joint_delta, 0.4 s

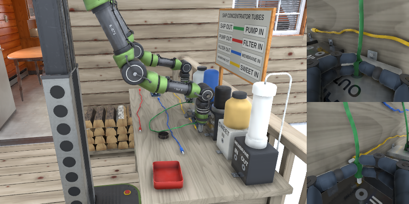R joints -5 15 60 4 -74 -87, 540 -75 53, 0 69 -72, -4 72 69, 3, tips 0 -10 126, 12 10 131, -12 12 132. L joints 8 20 56 -4 -70 -99, 581 217 57, 5 -59 -81, 9 81 -58, 4, tips 0 10 126, 12 -10 130, -12 -11 131. Torso joints 797. Base. Camera 185 -1171 621, 11 93 -36, 99 -13 -2

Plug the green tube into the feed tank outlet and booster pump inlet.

R500501499500500500497t500520483i500481486m500478485 L500497499500501499529t500515504i500487500m500488499 B500500500
